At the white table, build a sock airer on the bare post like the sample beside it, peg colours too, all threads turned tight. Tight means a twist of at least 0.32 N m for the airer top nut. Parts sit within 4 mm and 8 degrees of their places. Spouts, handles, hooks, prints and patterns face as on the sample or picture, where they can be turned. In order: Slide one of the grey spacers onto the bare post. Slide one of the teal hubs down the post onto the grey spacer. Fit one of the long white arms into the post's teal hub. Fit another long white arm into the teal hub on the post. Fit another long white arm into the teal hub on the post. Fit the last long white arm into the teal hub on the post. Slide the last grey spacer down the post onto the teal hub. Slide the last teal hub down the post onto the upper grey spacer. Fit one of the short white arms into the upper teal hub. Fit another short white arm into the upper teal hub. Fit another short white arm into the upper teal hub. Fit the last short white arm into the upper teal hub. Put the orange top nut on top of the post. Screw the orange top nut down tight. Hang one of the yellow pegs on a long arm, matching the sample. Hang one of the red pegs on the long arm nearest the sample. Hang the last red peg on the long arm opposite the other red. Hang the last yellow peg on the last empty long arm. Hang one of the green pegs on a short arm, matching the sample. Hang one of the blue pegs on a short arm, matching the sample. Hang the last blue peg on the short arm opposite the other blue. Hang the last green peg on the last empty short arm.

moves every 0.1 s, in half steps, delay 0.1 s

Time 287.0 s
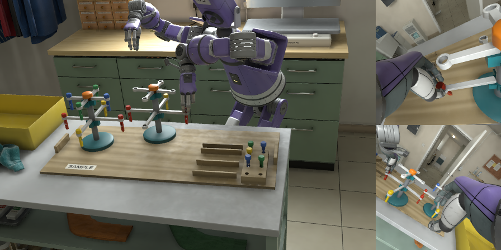C528 R425656729494593463485462409046t515516624i524577625m506577625r490540566e454667821 L480695643494600500494499600014t514467624i523438625m506439625r490457556e537628622

L500498500t500501500i500499500m500498500
L500494500t500502500i500498500m500498500
L500490500t500502500i500497500m500497500
L500482500t500505500i500495500m500495500r500501502
L501474498500504500500r500501505
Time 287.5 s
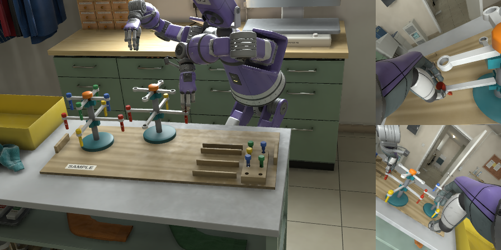C528 R425656729494593463485462409046t515516624i524577625m506577625r490540566e454667821 L480694643494600500493499600020t514470624i523435625m506436625r490457556e537628623

L506470492500514500500t501503500i500499501r500503506
L513470482498522499500r500502507
L523468470498530499500i500501500
L528468459497536500500r500500504
L534470451497540500500m501500500e602506476
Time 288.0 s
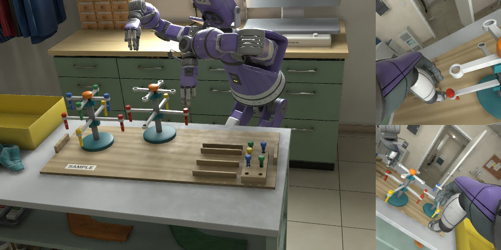C528 R425656729494593463485462409046t515516624i524577625m506577625r490540566e454667821 L483687640495600501507500600027t515474624i523432626m506432626r490460564e546626620

L535476449497540500500
L538482449497540500500
L538486449496540502500e606554482
L537490450496540502500e601560488
L537496453497540500500e598554498
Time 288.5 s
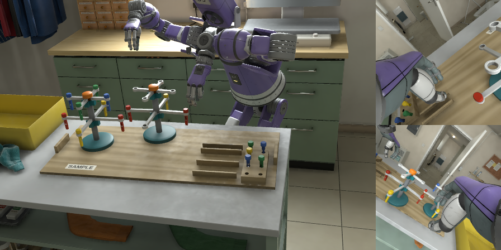C528 R425656729494593463485462409046t515516624i524577625m506577625r490540566e455667821 L492680627494600500542503591027t515474624i523432625m507432626r490460566e573632615

L535500456499542502500
L535504459499542502500
L534508461498540503500
L534514461496540502500
L535516463496540502500
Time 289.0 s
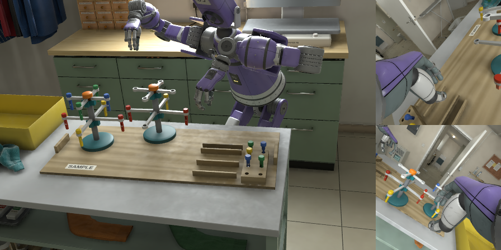C528 R425656729494593463485462409046t515516624i524577625m506577625r490540566e454667821 L501681616493600501572505569027t515474624i523432625m507432626r490460566e596645618

L535518463499540502500
L537520463499540502500
L537524463498540503500
L540526463498540503500
L544530461498542503500
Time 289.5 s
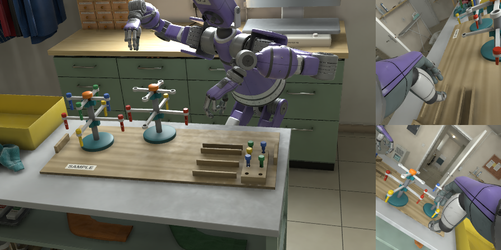C528 R425656729494593463485462409046t515516624i524577625m506577625r490540566e454667821 L510686607491600502591507540027t515474624i523432625m507432626r490460566e610654624

L545530459499540502500
L549530457499542502500
L551530455499542502500
L551532455498542503500
L549534457498540503500
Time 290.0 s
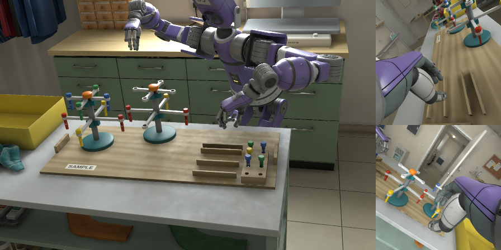C528 R425656729494593463485462409046t515516624i524577625m506577625r490540566e454667821 L523693596490599505599510504027t515474624i523432625m507432626r490460566e615658628

L546532462499540502500
L542530464499542502500
L535530469500542503500
L526528475500538503500
Re499500502 L519524482499536502500e464490478
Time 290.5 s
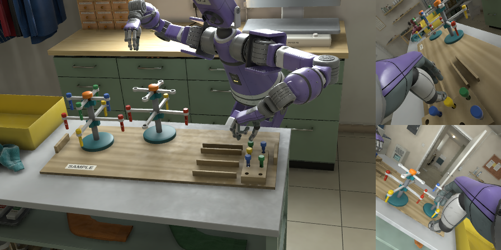C528 R425656729494593463485462409046t515516624i524577625m506577625r490540566e454667821 L534702587489599509594513469027t515474624i523432625m507432626r490460566e611658624

L511518488500530500500
L505510494500522500500
hold
L500502500
hold
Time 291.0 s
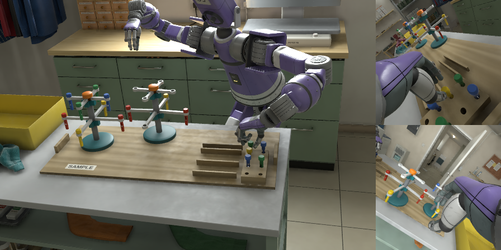C528 R425656729494593463485462409046t515516624i524577625m506577625r490540566e454667821 L537706584490599512584515448027t515474624i523432625m507432626r490460566e604657620

hold
L500510500
L501518498500502497500
L503524500
L500522500
L500518500
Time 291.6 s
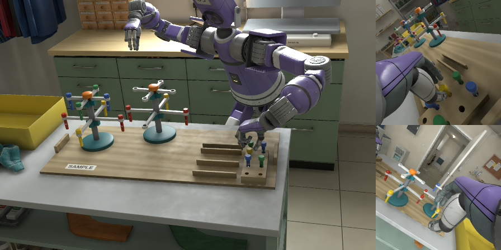C528 R425656729494593463485462409046t515516624i524577625m506577625r490540566e454667821 L537709584492599512584513447027t515474624i523432625m507432626r490460566e604657620

L500510500t500497500i500502500m500503500
Lt500495500i500504500m500506500
L500502500t500495500i500504500
Lt500495500i500504500m500506500
Lt500495500i500504500m500506500
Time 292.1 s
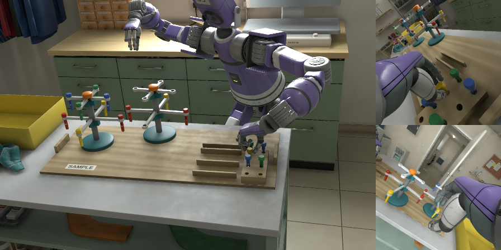C528 R425656729494593463485462409046t515516624i524577625m506577625r490540566e454667821 L538711584492599512584513447019t515470624i523436625m507437626r490460566e604658620

Lt500501500i500504500m500501500
Lt500498499i500501500m499502499
Lt500493498i500501499m499504498r500500499
Lt501488497i499502499m499506498r500500497
Lt501488497i499504499m500506498
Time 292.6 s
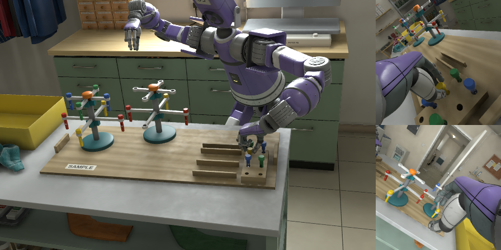C528 R425656729494593463485462409046t515516624i524577625m506577625r490540566e454667821 L537711584492599512584513447016t515470625i524438625m506439626r490460566e604658620

Lr500500497
L500496500i499505498m500506497r500500497
L500478500
L500458500r500500497
L497452500500498500500
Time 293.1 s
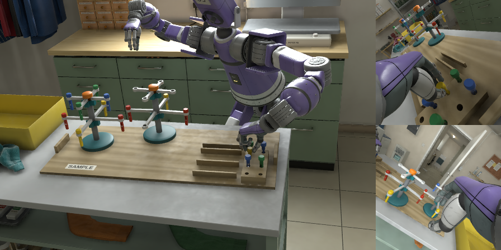C528 R425656729494593463485462409046t515516624i524577625m506577625r490540566e454667821 L538710584492599512584513447014t515468624i523438625m506439625r490460561e604658620

L492456504500496500500r500499497
L473462510500490500500
L452464517500484500500
L428464526500476500500t500489497i500504499m500506498r500499498
L413464533500470500500e492486497
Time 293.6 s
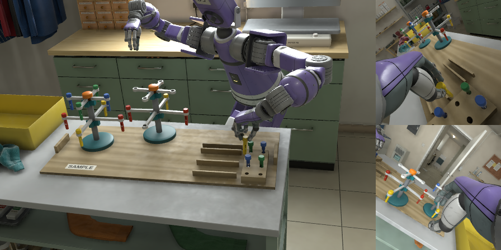C528 R425656729494593463485462409046t515516624i524577625m506577625r490540566e454667821 L532699586491599511588513453014t515468624i523438625m506439625r490459558e604656620

L403466537502466501500e486482495
L401470536500466503500t500488497i499505499r500499499e480482493
L401472536499466502500e471478489
L404472536500466500500
L412476532502472501500
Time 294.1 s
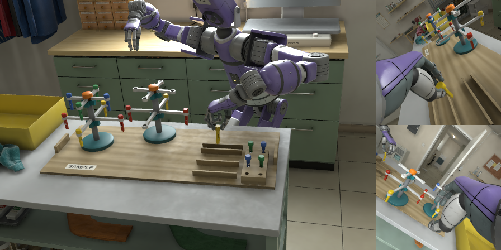C528 R425657729494593463485462409046t515516624i524577625m506577625r490540566e454667821 L508690594489599508597513480014t515468625i524438625m506439626r490457556e600652618

L424484526500478503500
L420488528499478502500
L412488532500474500500
L400488538500472500500e426454490
L395486537502470501500e416446495
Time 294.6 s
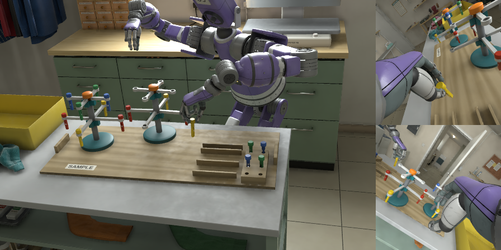C528 R425656729494593463485462409046t515516624i524577625m506577625r490540566e454667821 L485686602487599505599513503014t515468625i524438625m506439626r490457556e588645614

L394484538502468501500
L397488538500468500500
L398488536499468502500
L397490538499468502500e390458523
L405492534500470500500e396464530
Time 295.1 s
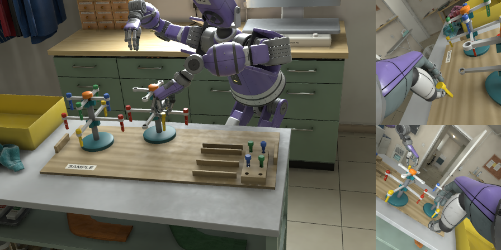C528 R425656729494593463485462409046t515516624i524577625m506577625r490540566e454667821 L458682611486599502595513530014t514468625i524438625m506439626r490457556e563632615

L416496530500474500500e405476531
L436502522500480500500e428486526
L459508515500486500500e451494519
L481508506
L494504501499498502500
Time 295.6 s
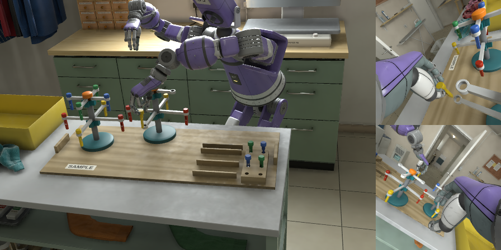C528 R425656729494593463485462409046t515516624i524577625m506577625r490540566e454667821 L439682618487599499587512548014t514468625i524438625m506439626r490457556e542626622

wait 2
L500500500
hold
L502500501
L507500508501500498500
L511500516504500498500
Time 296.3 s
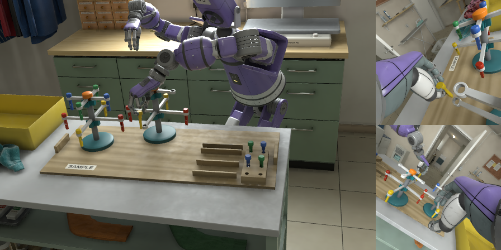C528 R425656729494593463485462409046t515516624i524577625m506577625r490540566e454667821 L438683618486599498586513549014t514468625i524438625m506439626r490457556e541626622

L513500520505500496500t502488496
L513502520504500495500
L508506513502500497500
L502510504
L498514496
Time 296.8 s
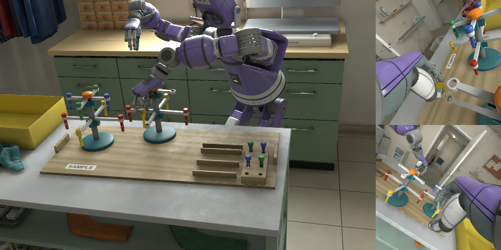C528 R425656729494593463485462409046t515516624i524577625m506577625r490540566e454667821 L441683622488599501586510549015t514468625i523439625m506439625r490457556e542626622

L496514495
L498516499
L500512503
L500508503
hold
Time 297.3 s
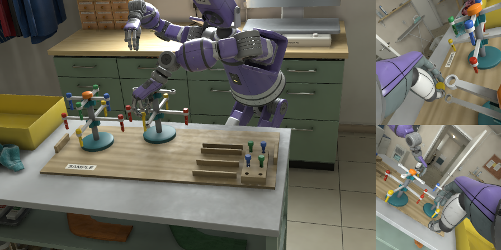C528 R425656729494593463485462409046t515516624i524577625m506577625r490540566e454667821 L441686621488599501586510549014t514468624i523439625m506439625r490457556e541627621

hold
hold
L498488499
L496476495499500502500e501488506
L490476487498500503500e498490506
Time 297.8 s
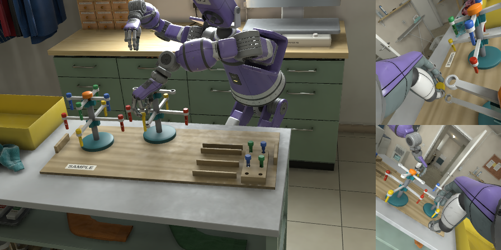C528 R425656729494593463485462409046t515516624i524577625m506577625r490540566e454667821 L440685621488599501586510549014t514468624i524439625m506439625r490457556e541627621

L487488480496500505500e495496504
L491496486e497502500
hold
hold
hold
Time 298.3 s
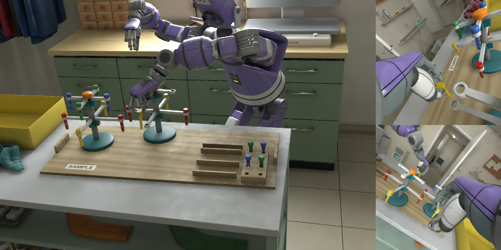C528 R425656729494593463485462409046t515516624i524577625m506577625r490540566e454667821 L438683618486599499586513549014t515468624i524438625m506439626r490457556e541626622

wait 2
L509498504504500498500
L519496512508500496500
L524494515511500496500
L521498516511500496500
L512504507
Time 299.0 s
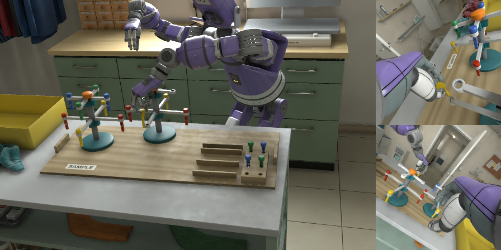C528 R425656729494593463485462409046t515516624i524577625m506577625r490540566e454667821 L441682620488599503586509550014t515468624i524438625m506439626r490457556e543626621

L503508500504500498500
L498512496t502492498i499504499m500505498
L496512495
L498514499t501492498
L500512500
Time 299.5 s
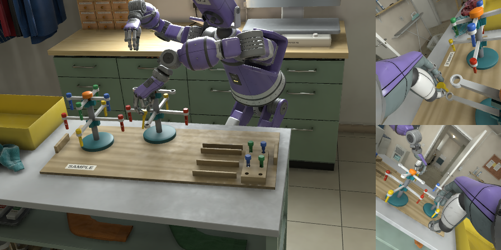C528 R425656729494593463485462409046t515516624i524577625m506577625r490540566e454667821 L443684621489599507586506550014t516468624i523438625m506439626r490457556e544628620

hold
L500502500
hold
hold
L500512500500508500500
